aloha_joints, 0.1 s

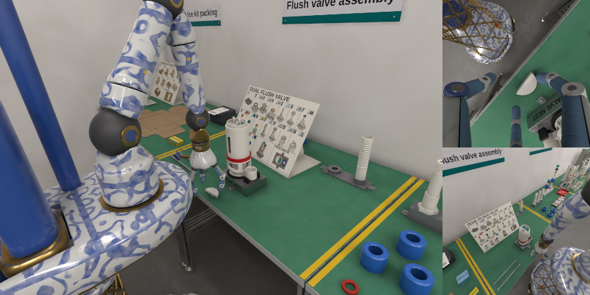R joints -19 33 -4 144 31 4 -24, 317 65 56, -1 -1 -100, 99 14 -1, 78, tips 0 -47 147, 41 23 147, -41 23 147. Torso joints 586. Base. Camera -74 -606 593, 51 73 -45, 79 -60 -8
[-0.330, 0.578, -0.078, 2.515, 0.542, 0.067, -0.416, 0.55, 0.000, -0.047, 0.147, 0.041, 0.023, 0.147, -0.041, 0.023, 0.147, 0.586, 0.000, 0.000, 0.000]

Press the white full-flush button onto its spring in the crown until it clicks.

[-0.329, 0.578, -0.078, 2.515, 0.542, 0.068, -0.416, 0.55, 0.000, -0.047, 0.147, 0.040, 0.023, 0.147, -0.041, 0.023, 0.147, 0.586, 0.000, 0.000, 0.000]
